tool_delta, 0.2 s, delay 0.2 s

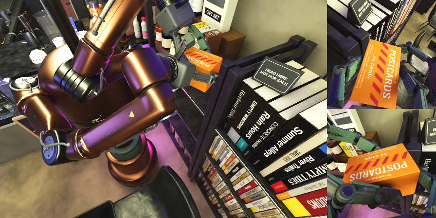R 100 329 431, 55 49 67, 77 0 -63, 127. L 106 302 422, 51 76 -41, -63 0 -78, 95. Camera 1741, -3 78 62, 100 4 0

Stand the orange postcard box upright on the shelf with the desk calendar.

R494497504500500500496 L500500445500500500500
